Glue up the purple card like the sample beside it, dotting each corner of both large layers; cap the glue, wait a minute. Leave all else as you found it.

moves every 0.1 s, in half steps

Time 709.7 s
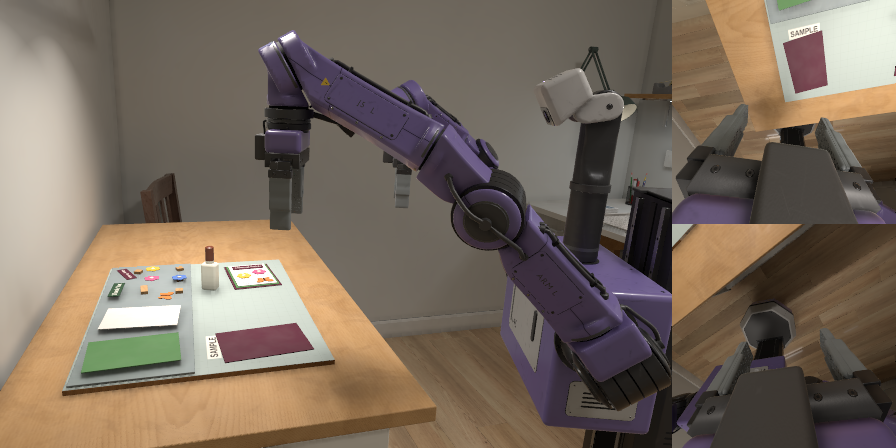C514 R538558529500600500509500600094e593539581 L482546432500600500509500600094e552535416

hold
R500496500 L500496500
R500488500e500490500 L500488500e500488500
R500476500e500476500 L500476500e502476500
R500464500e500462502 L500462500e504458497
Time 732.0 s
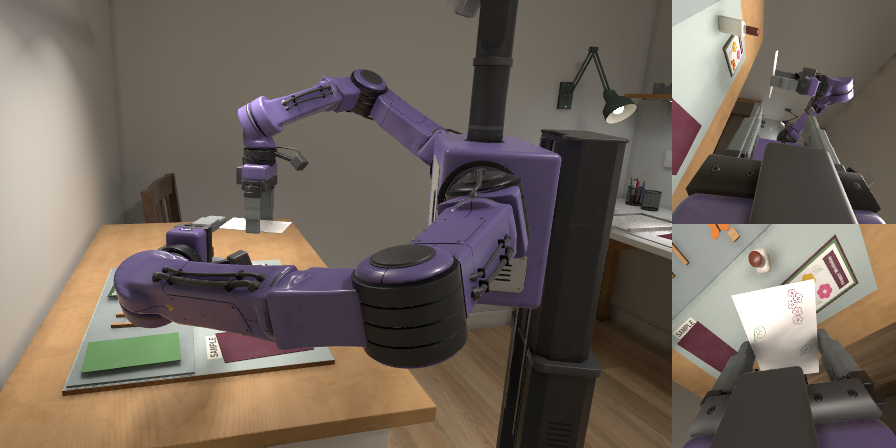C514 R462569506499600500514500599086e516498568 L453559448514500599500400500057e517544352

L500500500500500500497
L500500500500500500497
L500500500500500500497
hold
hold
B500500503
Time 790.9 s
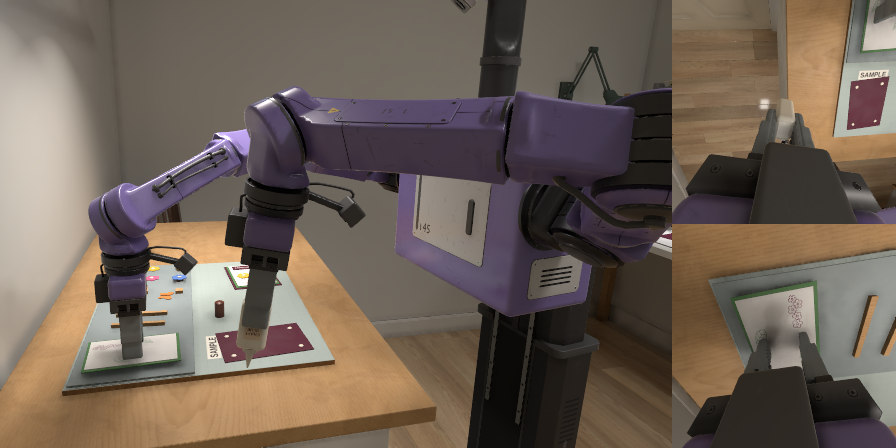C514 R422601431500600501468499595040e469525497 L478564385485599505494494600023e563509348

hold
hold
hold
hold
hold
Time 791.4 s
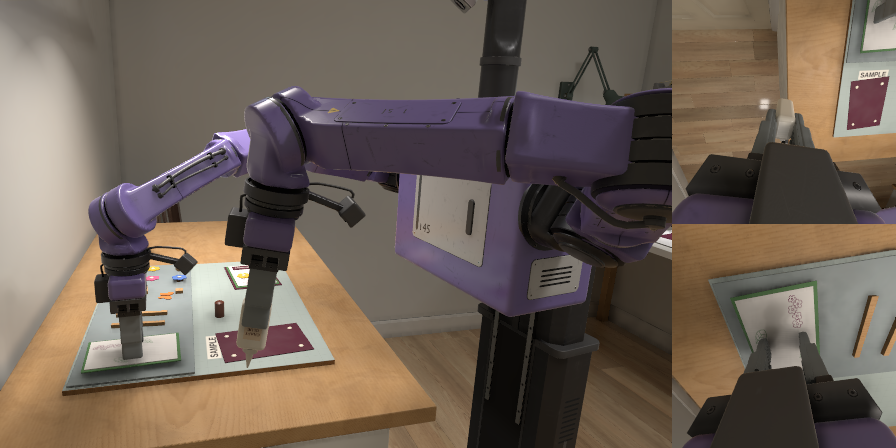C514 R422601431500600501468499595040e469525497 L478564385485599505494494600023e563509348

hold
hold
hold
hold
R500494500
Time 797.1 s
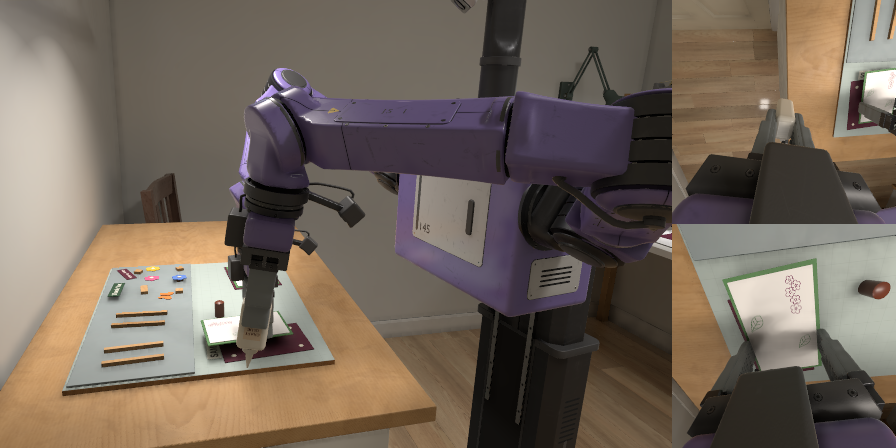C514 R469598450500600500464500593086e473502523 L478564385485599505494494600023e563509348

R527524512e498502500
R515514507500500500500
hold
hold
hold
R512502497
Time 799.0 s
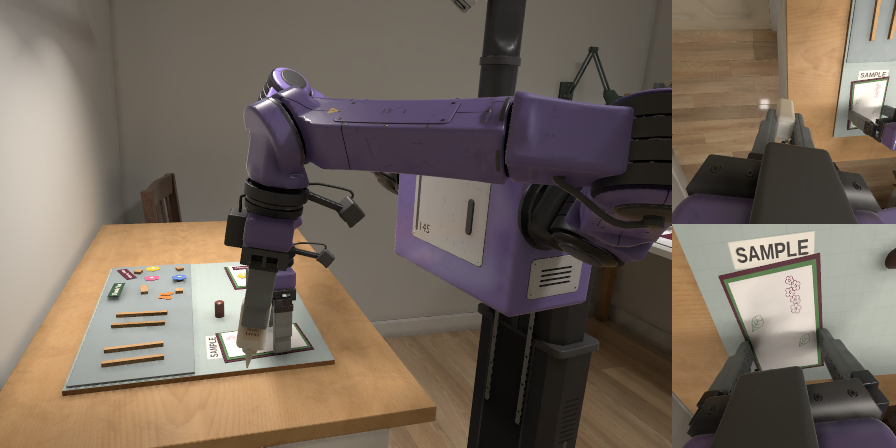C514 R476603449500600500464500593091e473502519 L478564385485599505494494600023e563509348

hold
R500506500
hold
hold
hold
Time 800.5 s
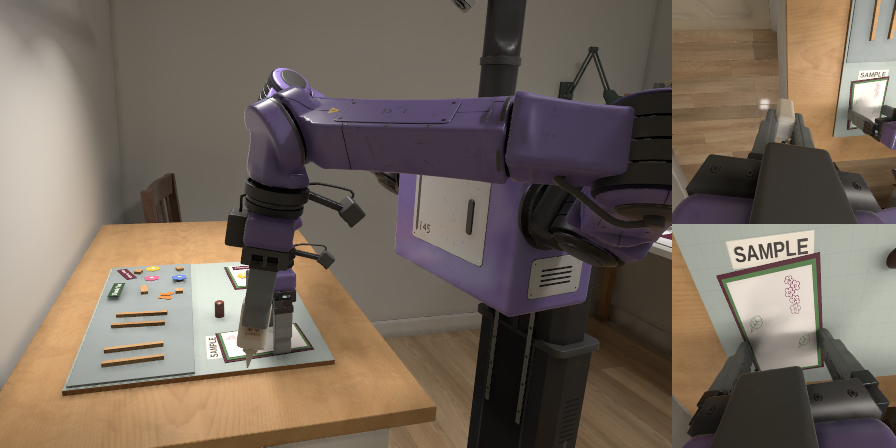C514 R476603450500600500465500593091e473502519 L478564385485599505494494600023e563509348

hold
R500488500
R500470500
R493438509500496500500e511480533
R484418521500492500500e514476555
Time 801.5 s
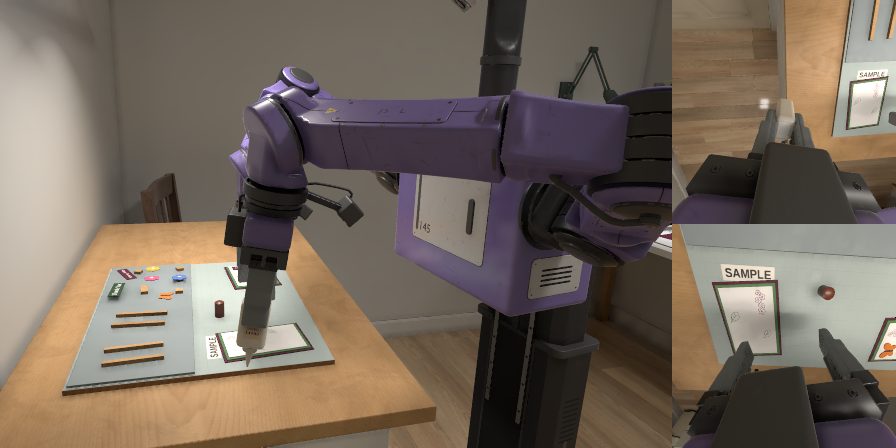C514 R464586464500600499448501585091e476501542 L477564386485599505494494600023e562509349

R414484607502462500500e518544597 L477522584498502494500
R414484607502462500500e521544591 L472526605497500492500
R414484607502462500500e523544580 L469528615497500492500
R418484603502464500500e524542570 L467530617497500490500
R423484594500468500500 L467532617497500490500
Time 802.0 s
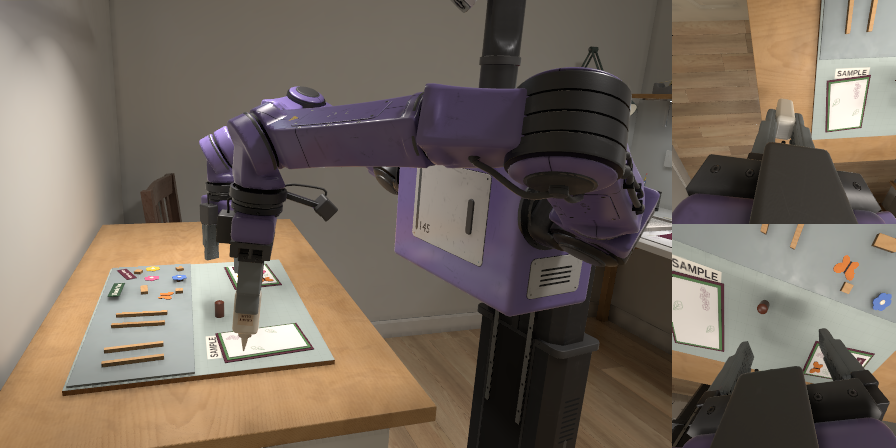C514 R448583484500600500429501570091e480510561 L472569404491600503494497600023e546506359

R438488577502474502500 L467530619497500492500e416502583
R456492556502482502500 L469530617497500492500e423508586
R476496530502490502500 L469528615497502492500e427518588
L470528607499500492500
R498500502 L477522584500500494500
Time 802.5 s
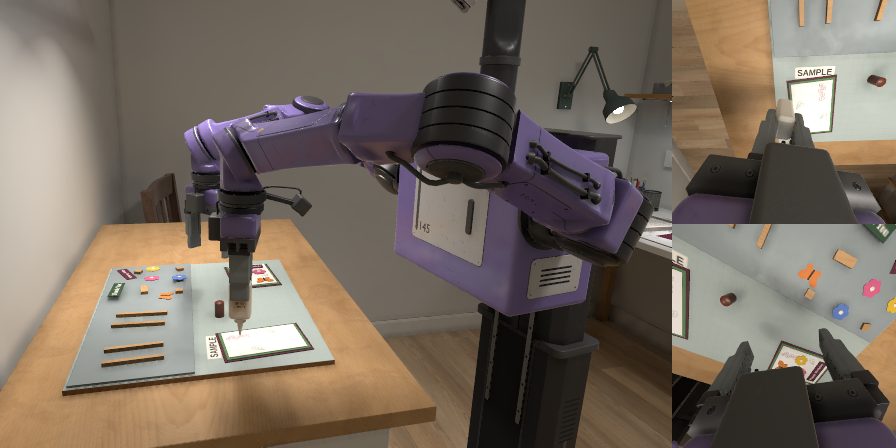C514 R438580497500600500418500558091e483515567 L465576431498600500494500600023e529508378

L485516559
L492508531
hold
hold
hold
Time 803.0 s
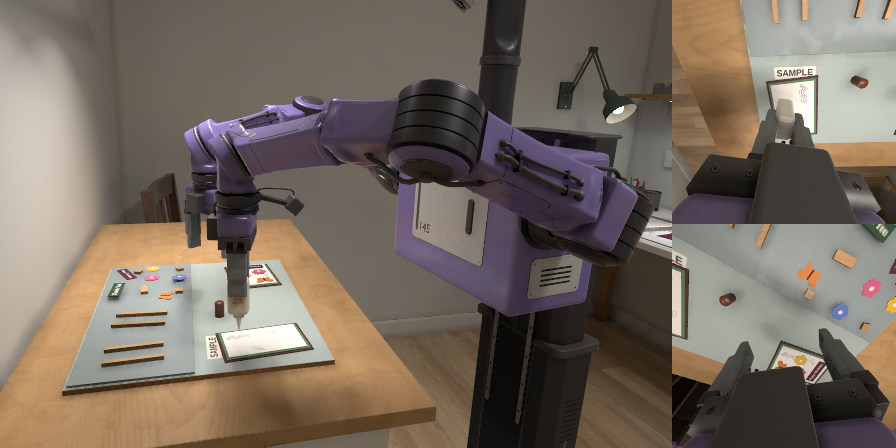C514 R438580497500600500419500558091e483515567 L463578439500600500494500600023e526509385

hold
hold
hold
L500514500
L500530500
L500542500
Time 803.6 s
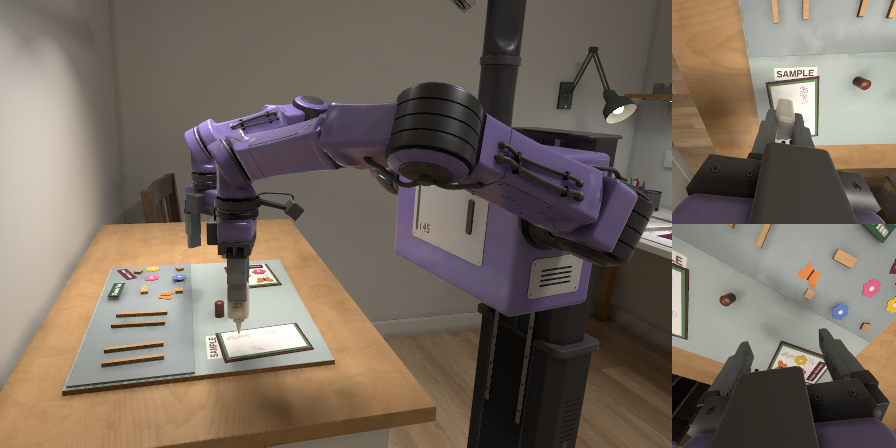C514 R438580497500600500419500558091e483515567 L463581439500600500494500600023e525509385

L500542500
L500528500
hold
Le498506498
hold
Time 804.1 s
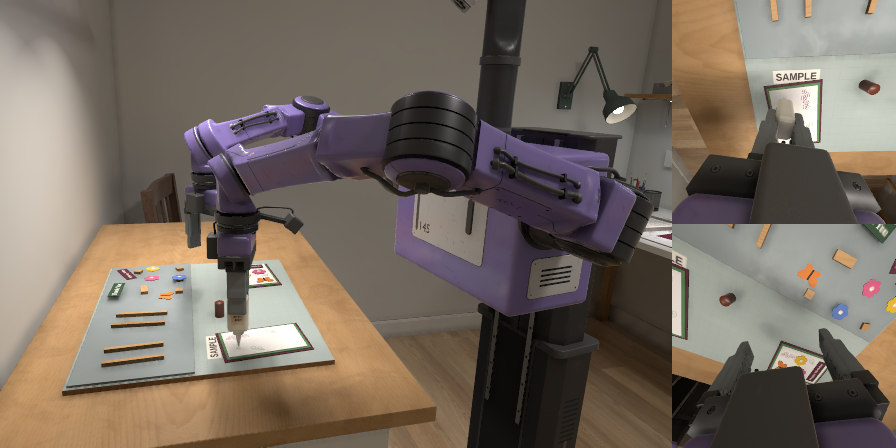C514 R438580497500600500419500558091e483515567 L463586439500600500494500600023e524512385

L502488506
L507476515
L520476547
L532486574e493486537
L532508572
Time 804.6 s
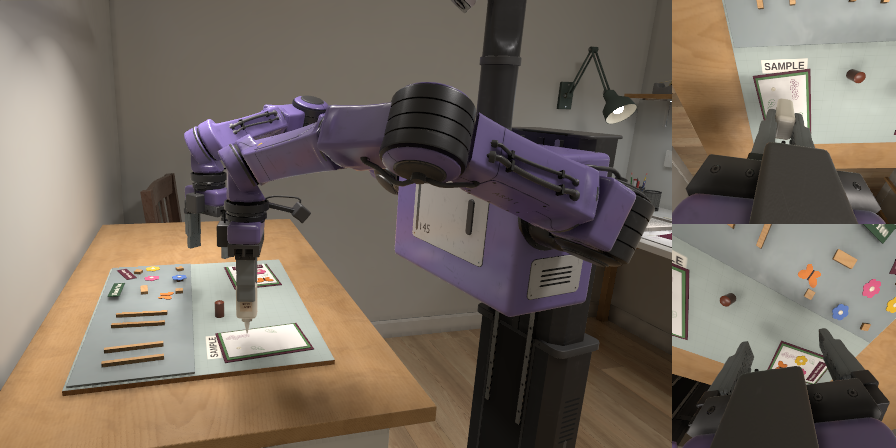C514 R438580497500600500419500558091e483515567 L466583447500600500494500600023e524509388

L520522551
L510522521
hold
L502504500
L500498500
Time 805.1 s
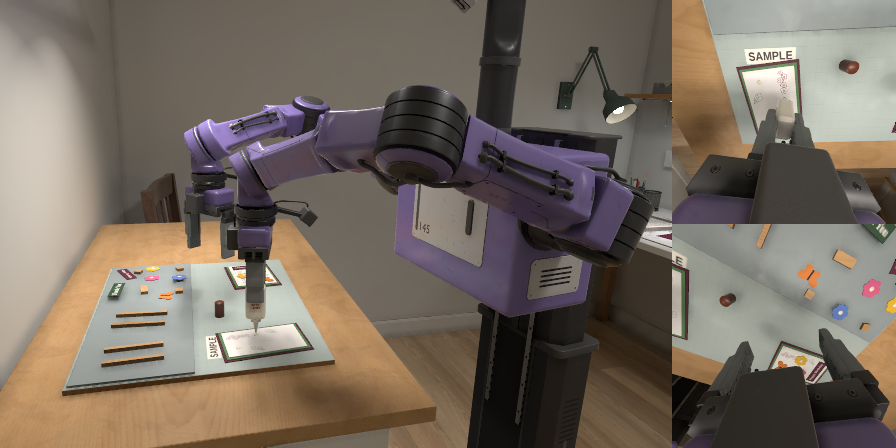C514 R438580497500600500419500558091e483515567 L468586452500600500494500600023e523510391

L502490502
L506480504
L527478508
L549484514e513478489
L566494521e513478489
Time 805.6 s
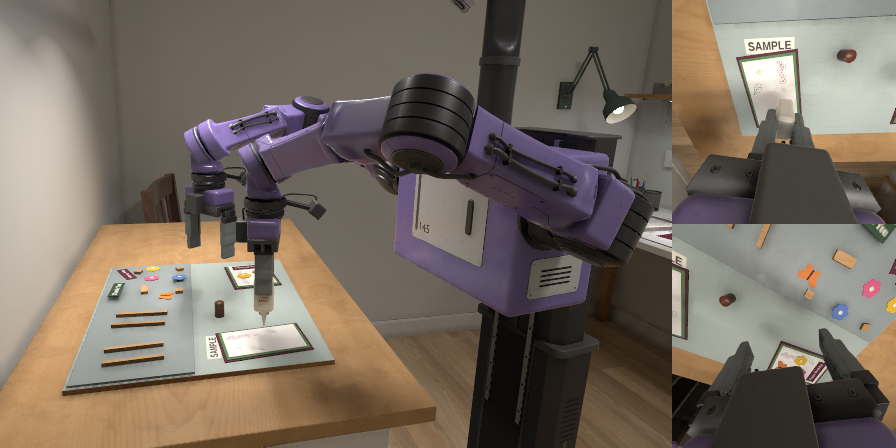C514 R438580497500600500419500558091e483515567 L473583453499600500494500600023e524507391

L568502523e511482491
L550512518500500498500
L529520510
L512518503
L504512500
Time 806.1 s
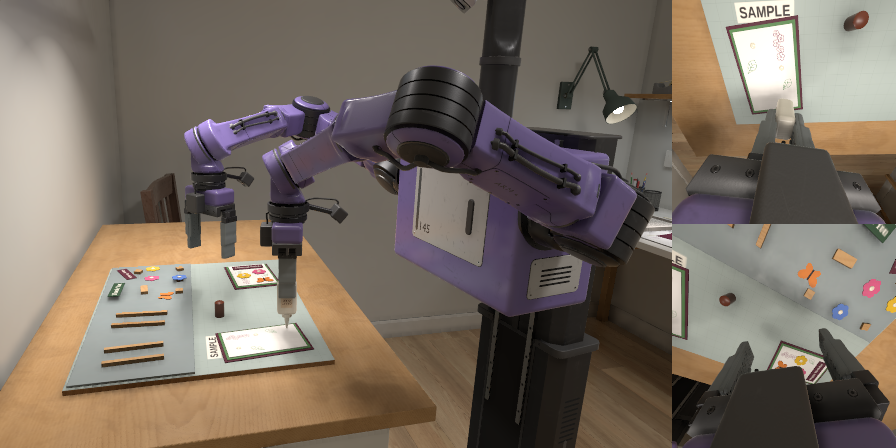C514 R438580497500600500419500558091e483515567 L481586456500600500494500600023e526505390

L502504500
L500498500
L502488498
L503478490
L511478467
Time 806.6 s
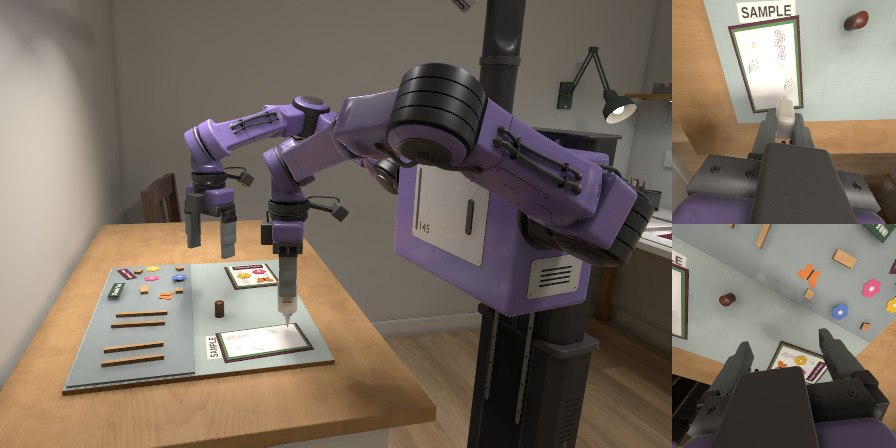C514 R438580497500600500419500558091e483515567 L481584455500600500494500600023e526505389

L520488448e524492452
L520508450
L513522465
L505522486
L502512496
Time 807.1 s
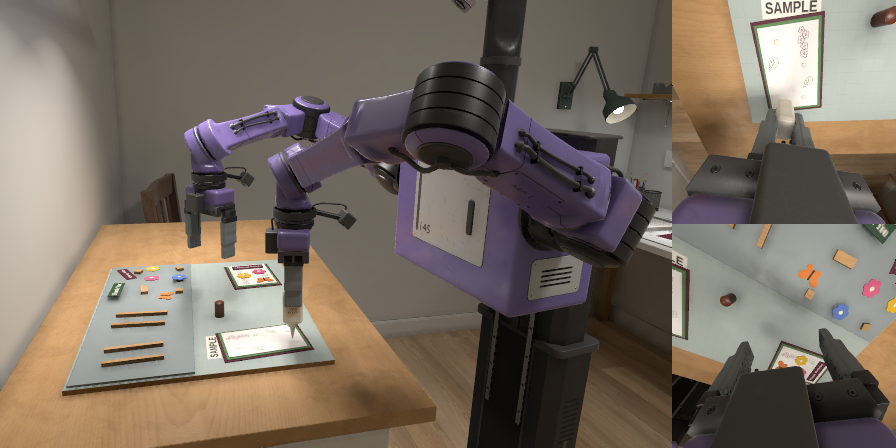C514 R438580497500600500419500558091e483515567 L484586448500600500494500600023e529504382

hold
L500496500
L496486496
L488478495
L467478487
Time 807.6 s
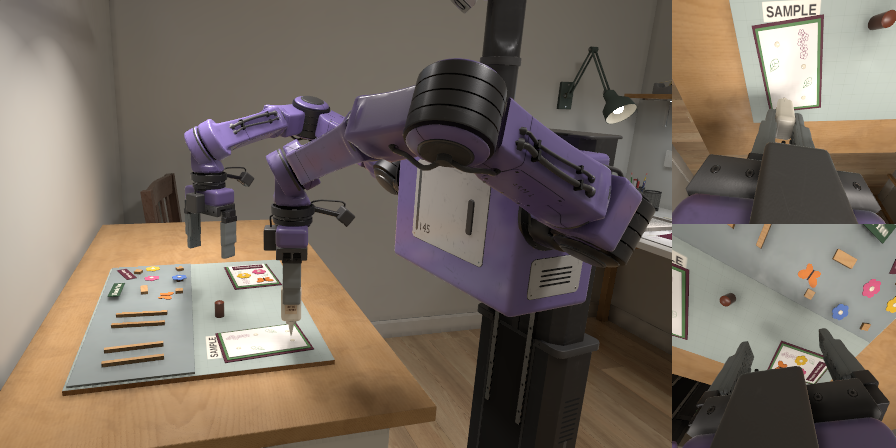C514 R438580497500600500419500558091e483515567 L483584447500600500494500600023e530504382

L448490480e490516501
L450508478
L465522485
L485522493
L496512498
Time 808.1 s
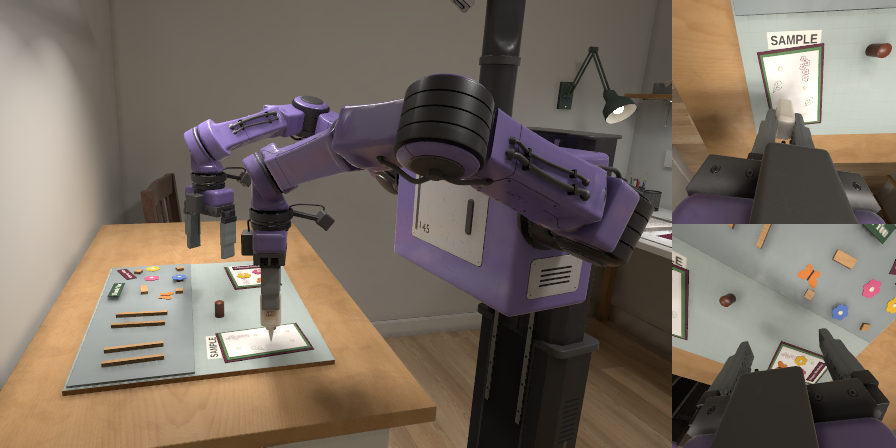C514 R438581497500600500419500558091e483514567 L475586444501600500494500600023e527507383

hold
hold
hold
hold
hold
L500486500
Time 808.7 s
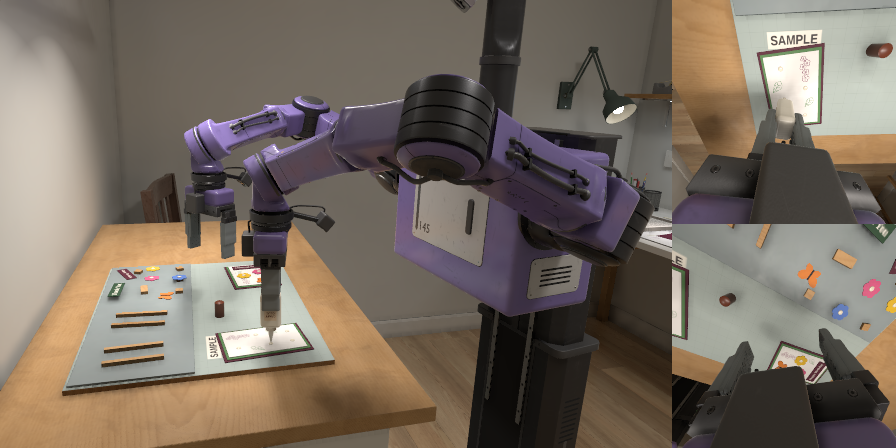C514 R438580497500600500419500558091e483514567 L475586444500600500494500600023e527508382

R498500502500498500460 L502470496
R491502509500498500460 L502450480
R477506518500500500463 L507440459e529476468
R455512536 L510444427e542482444
R434518551 L516456400e552490428
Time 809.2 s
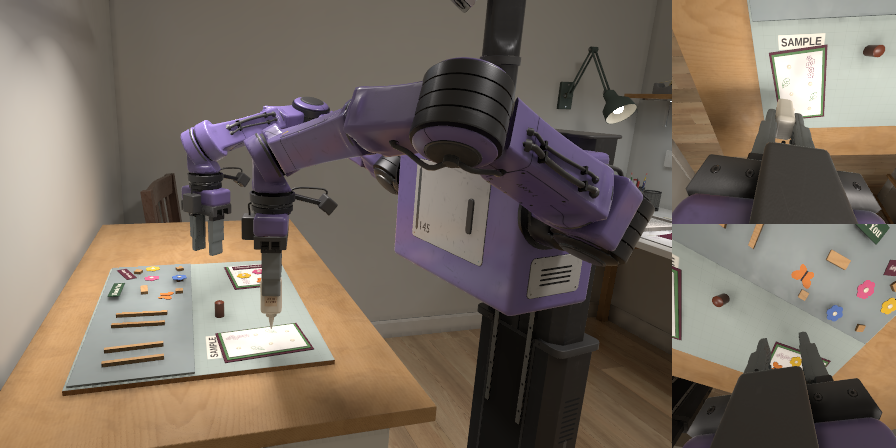C514 R435581500500600500418500558040e483515567 L476577439500600500494500600023e532503378

R417524567 L518468380e562494421
R408526574 L518472374e566498422
R404526576 L518472374e568502426
R404526576 L518472374e569506432
R404526576 L520472374e569508438
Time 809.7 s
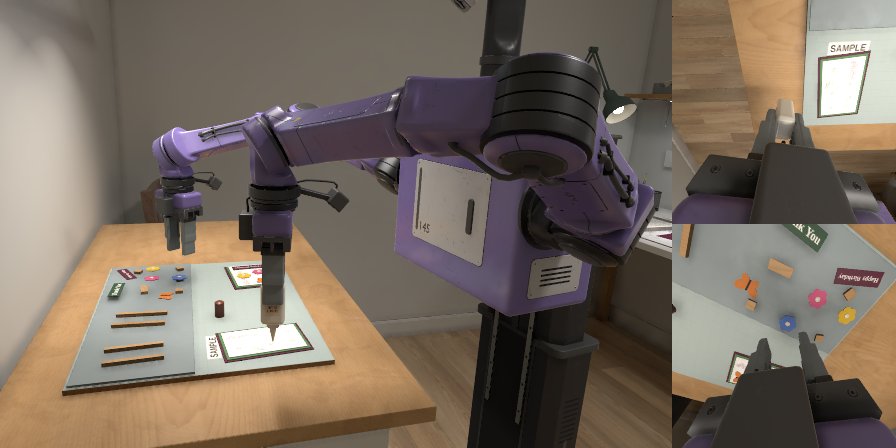C514 R418586513501600500418500558040e481519566 L479571416500600501494499600023e546503362

R406526576 L520472374e570510444
R411524571 L520474378e566512451
R421522565500502502500 L517474386e559512459
R442520547 L513480407
R462518529 L509486433
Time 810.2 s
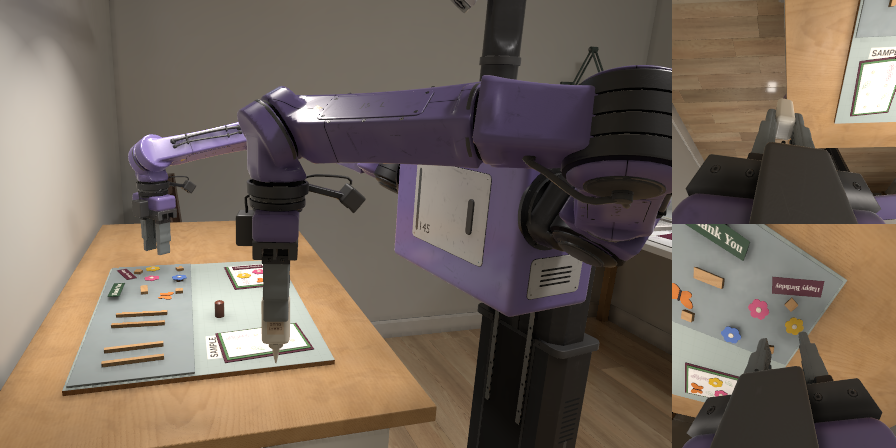C514 R398592529501600500419501559040e475523559 L484564389500600501494499600023e559506351

R483514511 L505494463
hold
L502498498
hold
hold
R498510500500498500500
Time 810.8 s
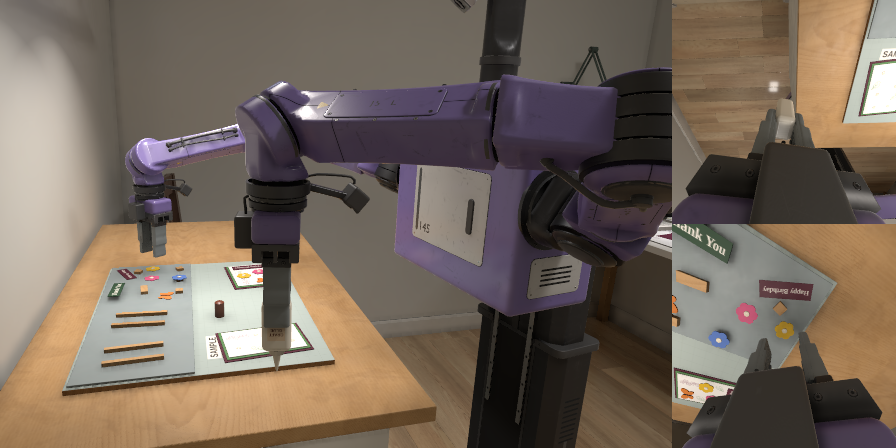C514 R396594531500600500419500559040e474523558 L484564384500600500494500600023e561506350

R498522500500496500500
R498538500500494500500
R498546498500494500500
R498542500
R498532500
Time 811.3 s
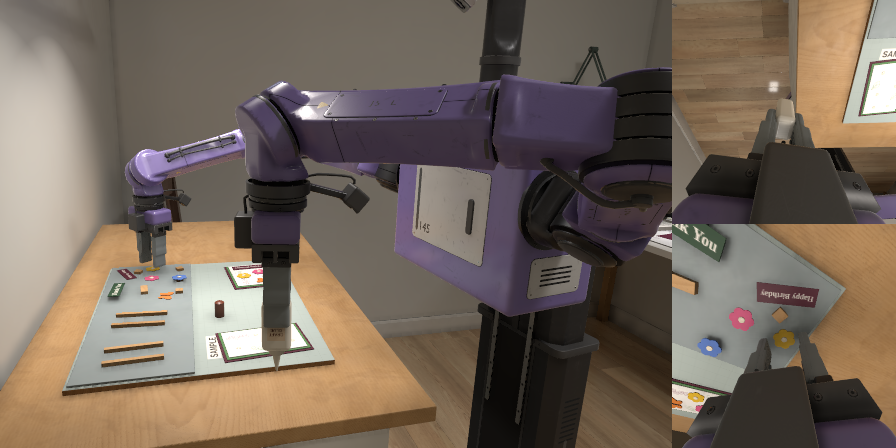C514 R395601531500600500417500556040e473526556 L484564384500600500494500600023e561506350

R500518500
hold
hold
R500500500
hold
R500500500500500500497
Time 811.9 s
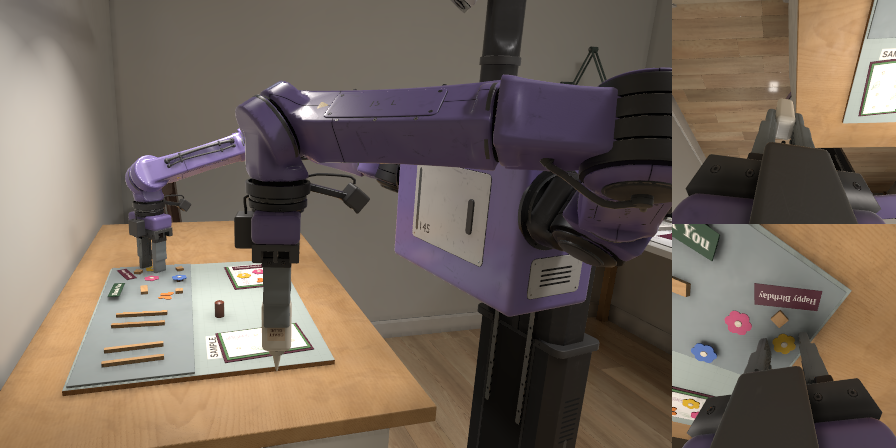C514 R395603531500600500417500556040e472527556 L484564384500600500494500600023e561506350

hold
R500500500500500500497
hold
R500500500500500500497
hold
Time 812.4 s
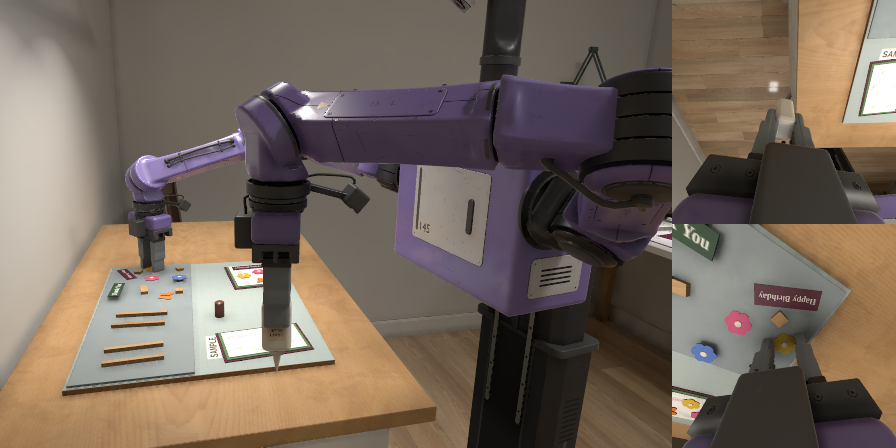C514 R395603531500600500417500556031e472527556 L484564384500600500494500600023e561506350

R500500500500500500497
hold
R500498500
R500484500
R502468498500500500497
R513446485
R530436470e518476523
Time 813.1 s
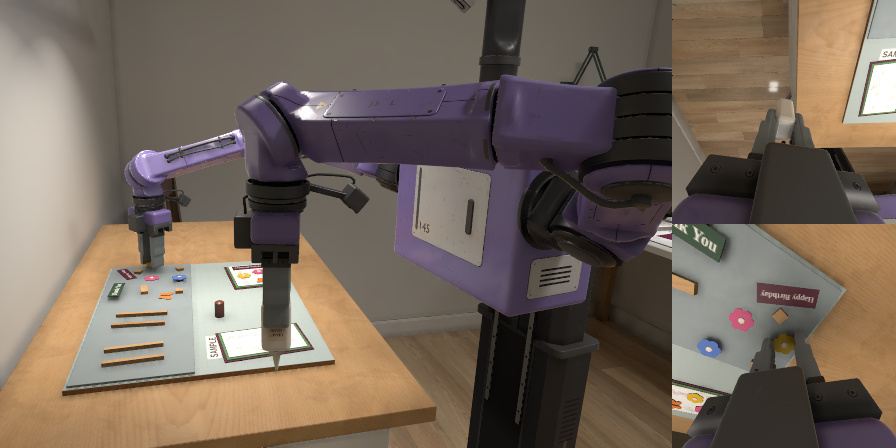C514 R396599530500600500417500556029e473525557 L484564384500600500494500600023e561506350

R553448442e522476528
R574468422500502500500e522478528
R587488405500504500500e518480521
R594496398e513482513
R596500396500504498500e506486504
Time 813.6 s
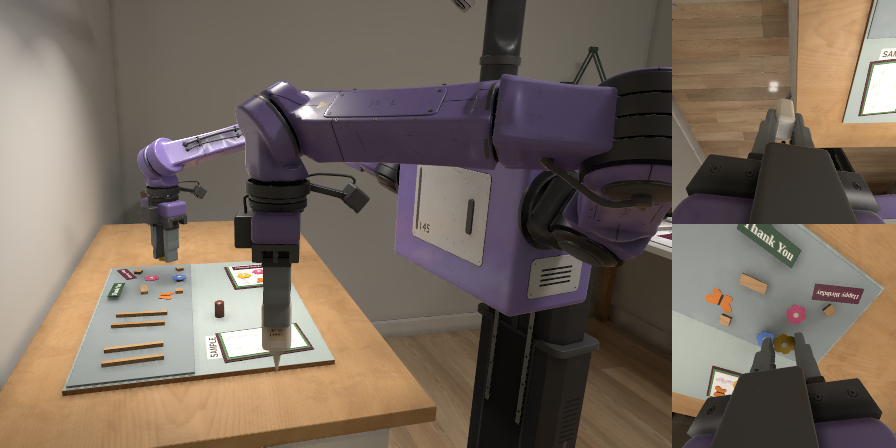C514 R408592516499600500418499557029e477520562 L484564384500600500494500600023e561506350

R596502398500504498500
R596502398
R596500398500504498500
R596500396
R594500396498504498500e487472459
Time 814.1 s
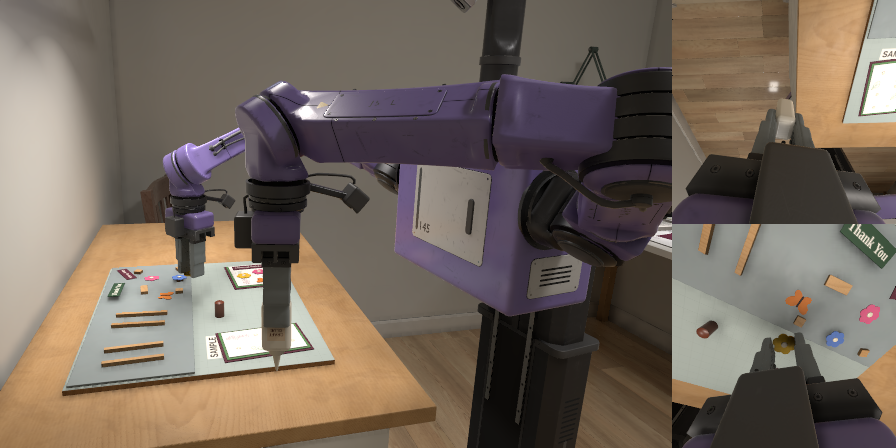C514 R430592493500600501419499559029e477515558 L484564384500600500494500600023e561506350

R596502396e484474453
R594500398498504500500e484474445
R596500398500504500500e483470433
R596500398e484468425
R596500396500504498500e485470415
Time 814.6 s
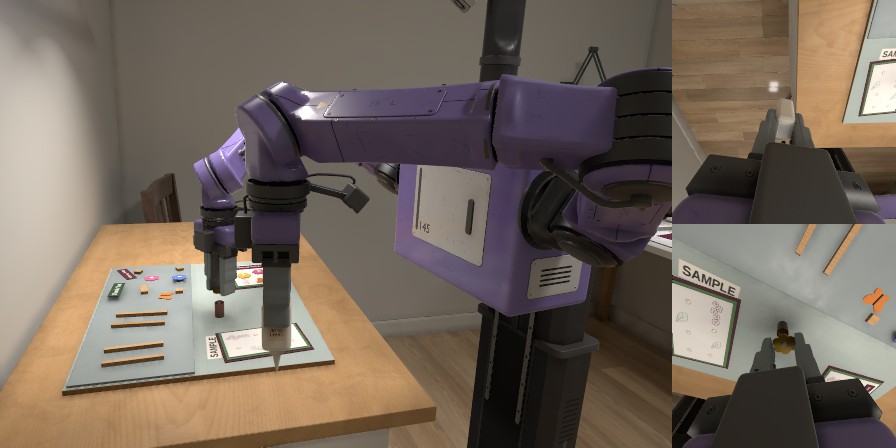C514 R450592471499600501421499561029e474509546 L484564384500600500494500600023e561506350

R592502398e489472411
R583508409498504498500e491478414
R572516422e492488422
R548526448
R526532472 L500500500
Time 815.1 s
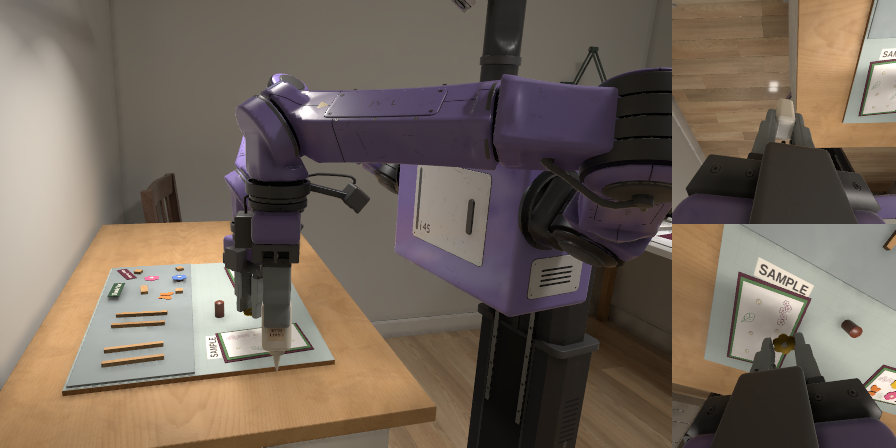C514 R467594453500600500422500563029e472504529 L484564384500600500494500600023e561506350

R509526491
R502514498
hold
hold
hold
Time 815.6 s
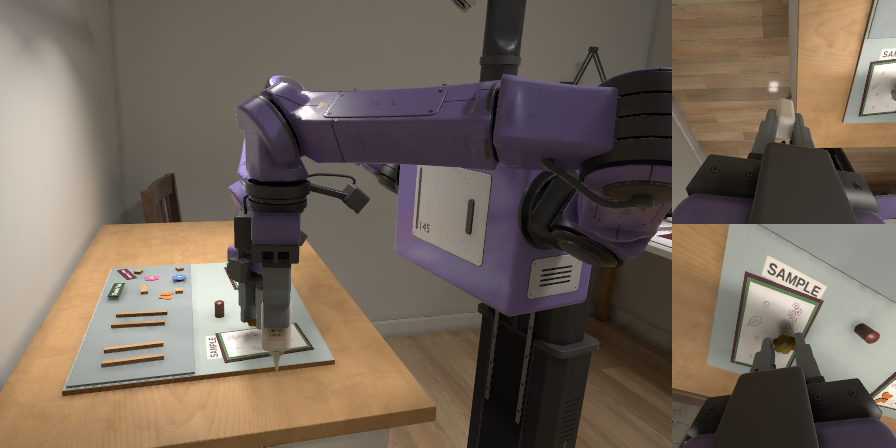C514 R468597452500600500422500563029e471505527 L484564384500600500494500600023e561506350

R500512500
R500524502
R500530502
R500526500
hold
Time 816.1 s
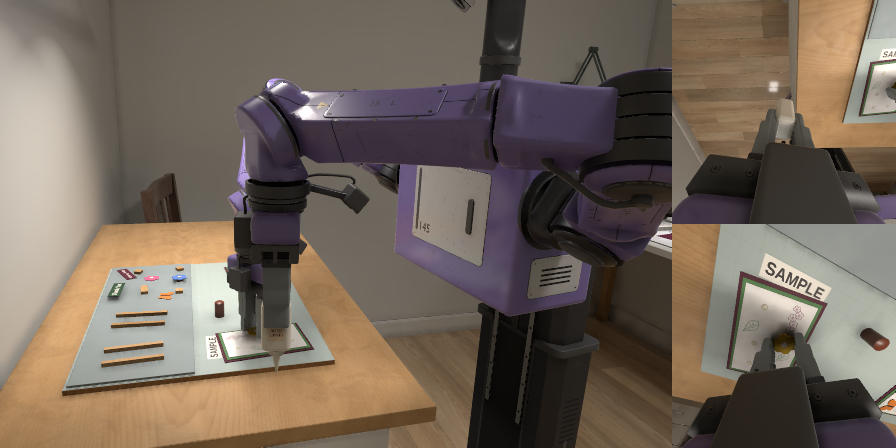C514 R468602452500600500422500563029e470507526 L484564384500600500494500600023e561506350

R500508500
hold
hold
hold
R500500500500500500506
hold
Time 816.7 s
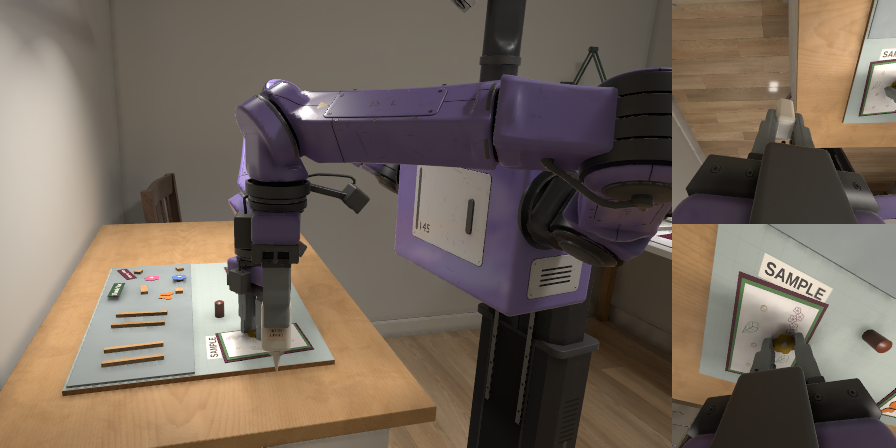C514 R468603452500600500422500563035e470507525 L484564384500600500494500600023e561506350

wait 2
R500498500
R500496500
R500492500
hold
R500496500500500500478
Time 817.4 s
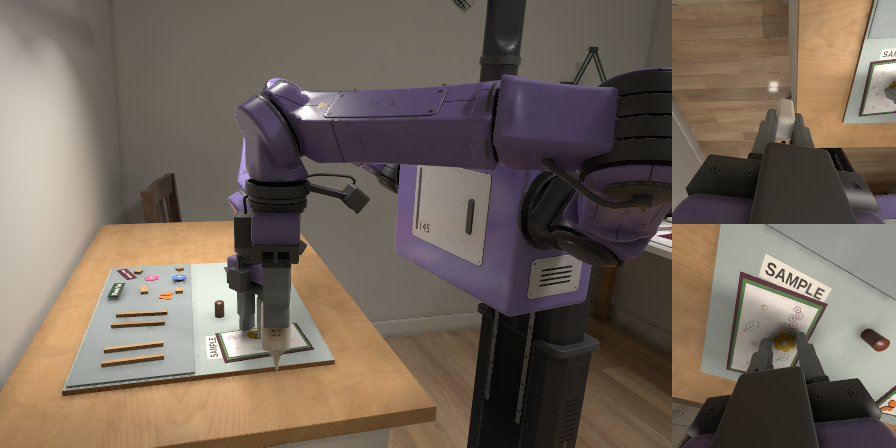C514 R468602452500600500422500563035e470507526 L484564384500600500494500600023e561506350

R500500500
R500502500
R500506500
R500508500e496510500
hold
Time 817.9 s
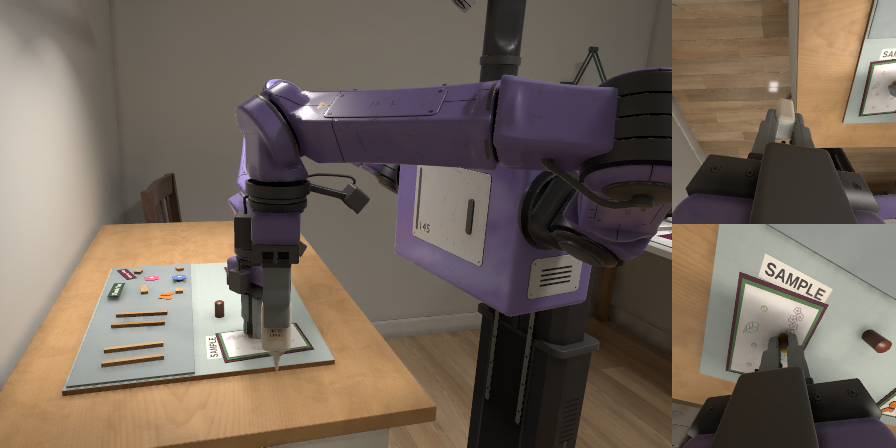C514 R468603452500600500422500563013e470507525 L484564384500600500494500600023e561506350

hold
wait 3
R500486502
R496468504
R483446513500492500500
R464438527500484500523
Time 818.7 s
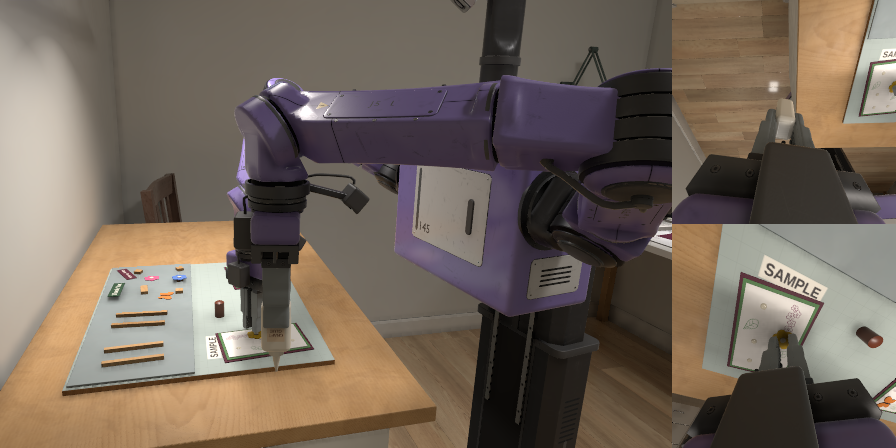C514 R467599452500600500422500563013e471506527 L484564384500600500494500600023e561506350

R436450549500470500500e505508566
R411472569500460500500e500530576
R394492583500452500500e498544580
R389500587502450500500e502544572
R387500587502448502500e503542562
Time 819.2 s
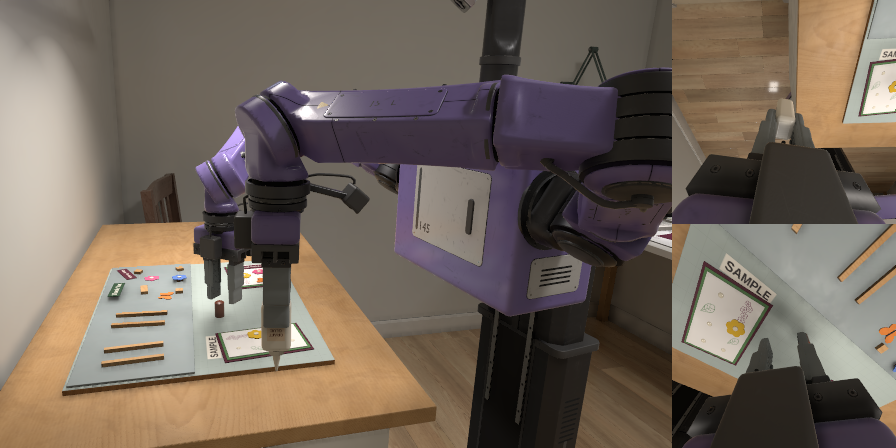C514 R452592464500600499409501542036e471511543 L484564384500600500494500600023e561506350

R387500587502448502500e504540552
R387500587500448502500e504540544
R387502589500448500500
R394502585500452500500
R404500574500456502500
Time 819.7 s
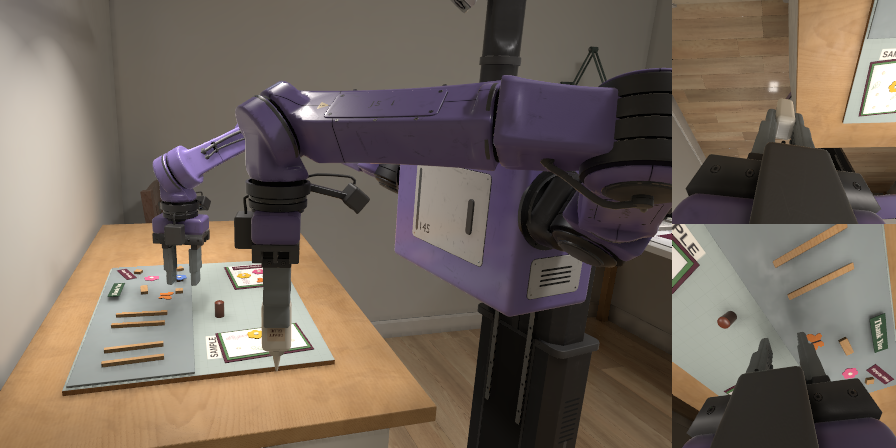C514 R428592482501600500400501505036e472519552 L484564384500600500494500600023e561506350

R430504554500468502500
R456510532500480502500
R481510514500490502500
hold
hold
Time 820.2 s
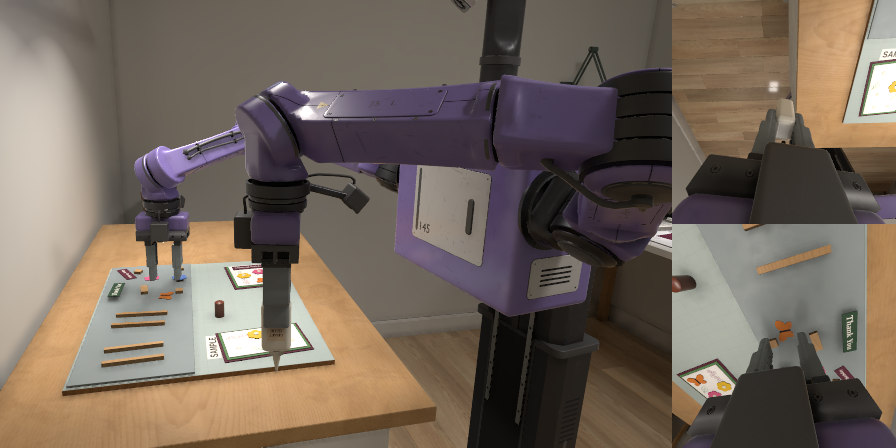C514 R416594492500600500401500486036e472522552 L484564384500600500494500600023e561506350

hold
R500508498502500500464
R498518496
R498530494
R497538492
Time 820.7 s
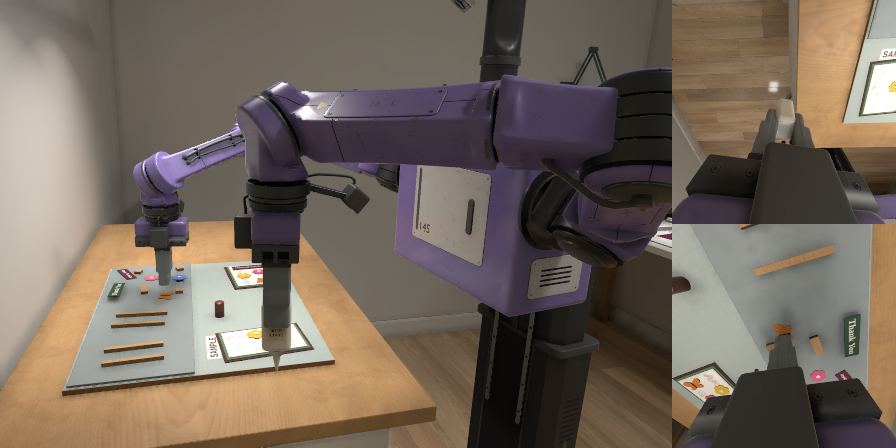C514 R416597491500600501401500486000e471522551 L484564384500600500494500600023e561506350

R498536494
R500532498
R500518500
hold
hold
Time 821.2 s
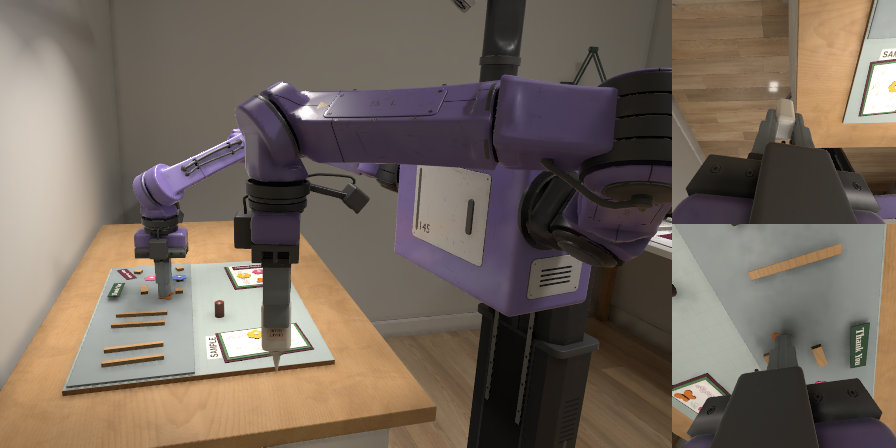C514 R415602491500600500401500486000e470524550 L484564384500600500494500600023e561506350

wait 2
R500504500e500508504
R500508500
R500510500
R500508500
R500500500
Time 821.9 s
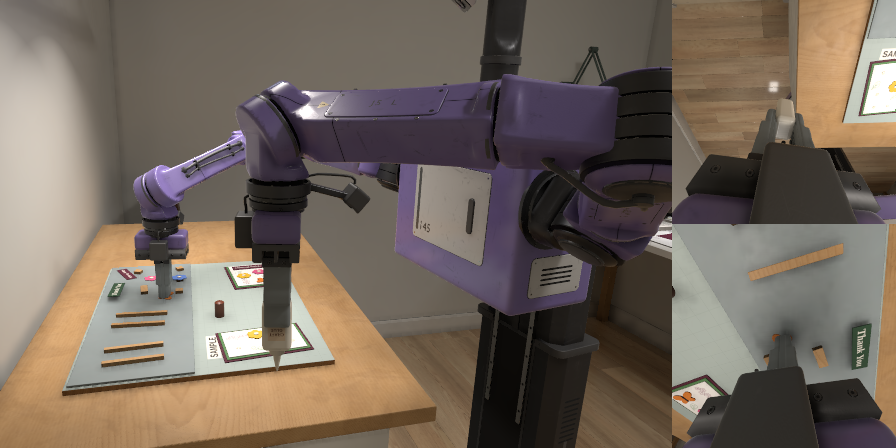C514 R415603490500600500401500486000e470525550 L484564384500600500494500600023e561506350

hold
hold
hold
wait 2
R500502494
R499504488
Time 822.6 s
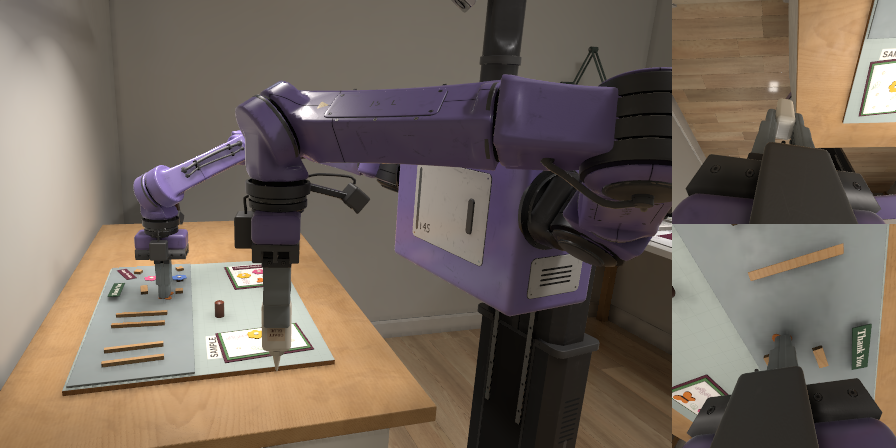C514 R415603490500600500401500486000e470525550 L484564384500600500494500600023e561506350

R499504482
R498504480
R499504482
R499500490
R500488498
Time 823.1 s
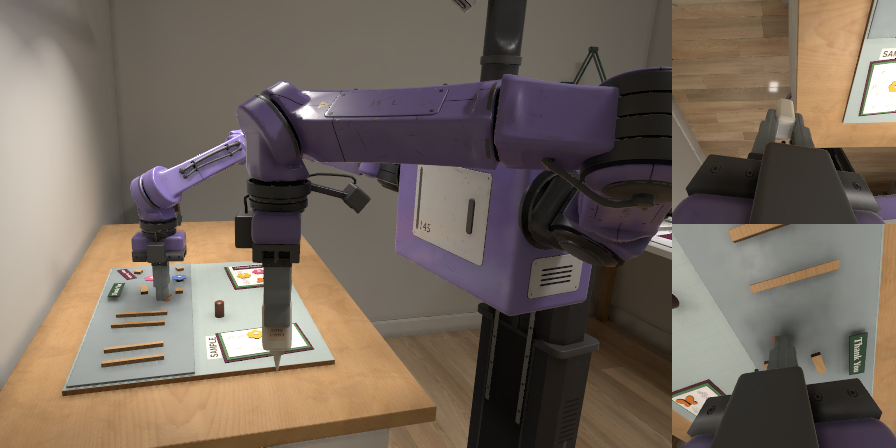C514 R415603487500600501401500486000e469525547 L484564384500600500494500600023e561506350

R500472504498500500536
R501458508
R501454510500498500500
R500468506500498500500
R500484502
